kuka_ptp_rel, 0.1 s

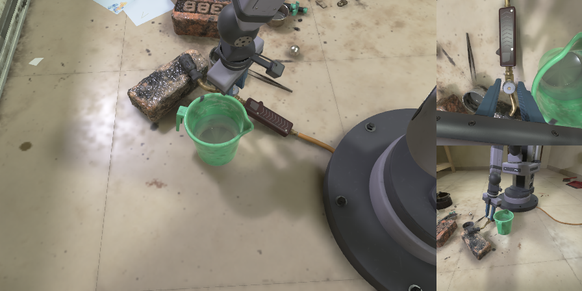R joints -21 60 96 -37 22 52, 505 107 101, 17 -18 -97, -3 98 -18, 36. Torso joints 196. Camera 176 505 775, 33 -34 -88, -74 -67 -2

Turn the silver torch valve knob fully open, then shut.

PTP_REL {A1 -0.24, A2 -1.29, A3 0.91, A4 0.53, A5 0.35, A6 -0.34}
